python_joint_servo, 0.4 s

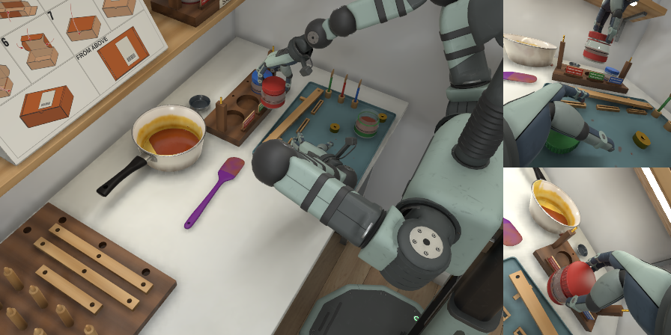R joints 151 16 20 106 20 -11 -18, 559 -170 172, 0 -2 -100, 98 18 0, 56, tips 12 6 104, 20 76 105, 5 74 105, -9 36 47. L joints 101 -1 47 120 -8 75 17, 413 -151 50, 23 -89 -40, -97 -25 -1, 80, tips 13 7 104, 20 -86 106, 5 -86 105, -8 -34 55. Torso joints 697. Base. Camera 116 724 971, 32 -57 -76, -85 -52 3
right.servo_j([2.641, 0.275, 0.356, 1.843, 0.347, -0.184, -0.316])
right.gripper.move(0.056)
right.move_thumb(0.012, 0.006, 0.104)
right.move_index(0.020, 0.076, 0.105)
right.move_middle(0.005, 0.074, 0.105)
right.move_ring(-0.009, 0.036, 0.047)
left.servo_j([1.763, -0.017, 0.821, 2.096, -0.142, 1.305, 0.292])
left.gripper.move(0.080)
left.move_thumb(0.013, 0.007, 0.104)
left.move_index(0.020, -0.086, 0.106)
left.move_middle(0.005, -0.086, 0.105)
left.move_ring(-0.008, -0.034, 0.055)
torso.move(0.697)
base.move(0.000, 0.000, 0.000)

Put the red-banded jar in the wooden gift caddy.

right.servo_j([2.345, 0.168, 0.370, 1.385, 0.234, -0.345, -0.446])
right.gripper.move(0.041)
right.move_thumb(0.014, 0.037, 0.098)
right.move_index(0.019, 0.059, 0.104)
right.move_middle(0.005, 0.060, 0.102)
left.servo_j([1.764, -0.019, 0.821, 2.097, -0.143, 1.307, 0.293])
